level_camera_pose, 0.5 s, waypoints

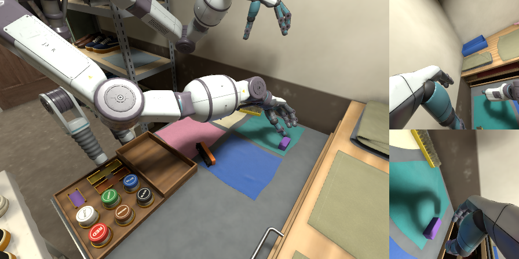R 374 502 604, 52 71 -47, 66 1 75, 54, tips 22 21 153, 30 95 155, 6 95 155. L 273 187 812, 17 98 -5, -94 18 29, 119, tips 21 14 152, 30 -130 154, 6 -130 154. Base. Camera 606, -1 64 77, 100 2 0
R594625401552571453566501575054t500500500i500500500m500500500 L568547453517598495406518529119t500500500i500500500m500500500 B500500500

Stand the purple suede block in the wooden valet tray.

R595627402553572454565500576054i500501500
